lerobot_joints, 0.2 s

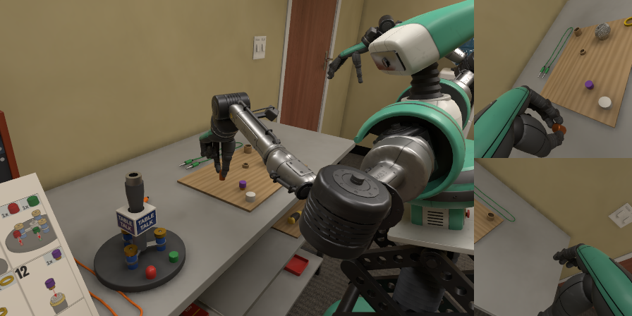R joints 62 118 -15 121 113 -74 21, 395 -376 300, 0 0 -100, 100 0 0, 96, tips 15 -12 123, 21 106 124, 4 106 125, -13 107 122, -28 104 102. L joints 76 90 -51 122 100 -63 -6, 468 290 135, -1 -1 -100, -80 60 0, 9, tips 15 -32 124, 24 -54 126, 7 -57 125, -10 -41 59, -21 -40 54. Torso joints 157. Base. Camera 21 890 496, 51 -76 -40, -82 -57 4
{"right_j1.pos": 62.3, "right_j2.pos": 118.5, "right_j3.pos": -15.4, "right_j4.pos": 121.3, "right_j5.pos": 113.3, "right_j6.pos": -74.1, "right_j7.pos": 21.3, "right_grip.pos": 100, "right_thumb_x.pos": 15.0, "right_thumb_y.pos": -12.0, "right_thumb_z.pos": 123.1, "right_index_x.pos": 21.1, "right_index_y.pos": 105.6, "right_index_z.pos": 124.2, "right_middle_x.pos": 3.9, "right_middle_y.pos": 106.3, "right_middle_z.pos": 125.3, "right_ring_x.pos": -12.5, "right_ring_y.pos": 106.7, "right_ring_z.pos": 121.6, "right_little_x.pos": -28.2, "right_little_y.pos": 104.3, "right_little_z.pos": 102.2, "left_j1.pos": 76.2, "left_j2.pos": 90.3, "left_j3.pos": -50.8, "left_j4.pos": 121.8, "left_j5.pos": 100.2, "left_j6.pos": -62.9, "left_j7.pos": -5.5, "left_grip.pos": 9, "left_thumb_x.pos": 14.9, "left_thumb_y.pos": -32.0, "left_thumb_z.pos": 124.1, "left_index_x.pos": 24.2, "left_index_y.pos": -54.3, "left_index_z.pos": 125.7, "left_middle_x.pos": 6.5, "left_middle_y.pos": -56.9, "left_middle_z.pos": 125.1, "left_ring_x.pos": -10.3, "left_ring_y.pos": -41.3, "left_ring_z.pos": 59.1, "left_little_x.pos": -21.2, "left_little_y.pos": -40.4, "left_little_z.pos": 53.8, "t1.pos": 156.8, "forward.pos": 0.0, "left.pos": 0.0, "turn_left.pos": 0.0}

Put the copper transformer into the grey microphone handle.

{"right_j1.pos": 62.3, "right_j2.pos": 118.4, "right_j3.pos": -15.3, "right_j4.pos": 121.3, "right_j5.pos": 113.2, "right_j6.pos": -74.1, "right_j7.pos": 21.3, "right_grip.pos": 100, "right_thumb_x.pos": 14.9, "right_thumb_y.pos": -12.0, "right_thumb_z.pos": 123.1, "right_index_x.pos": 21.1, "right_index_y.pos": 105.6, "right_index_z.pos": 124.3, "right_middle_x.pos": 3.9, "right_middle_y.pos": 106.3, "right_middle_z.pos": 125.3, "right_ring_x.pos": -12.6, "right_ring_y.pos": 106.7, "right_ring_z.pos": 121.6, "right_little_x.pos": -28.2, "right_little_y.pos": 104.3, "right_little_z.pos": 102.2, "left_j1.pos": 77.3, "left_j2.pos": 93.4, "left_j3.pos": -48.3, "left_j4.pos": 117.2, "left_j5.pos": 100.9, "left_j6.pos": -66.2, "left_j7.pos": -3.4, "left_grip.pos": 0, "left_thumb_x.pos": 16.9, "left_thumb_y.pos": -39.0, "left_thumb_z.pos": 123.1, "left_index_x.pos": 23.2, "left_index_y.pos": -50.4, "left_index_z.pos": 123.9, "left_middle_x.pos": 6.2, "left_middle_y.pos": -54.1, "left_middle_z.pos": 124.1, "left_ring_x.pos": -9.7, "left_ring_y.pos": -41.0, "left_ring_z.pos": 59.4, "left_little_x.pos": -21.2, "left_little_y.pos": -40.4, "left_little_z.pos": 52.8, "t1.pos": 156.8, "forward.pos": -0.1, "left.pos": 0.0, "turn_left.pos": 0.0}
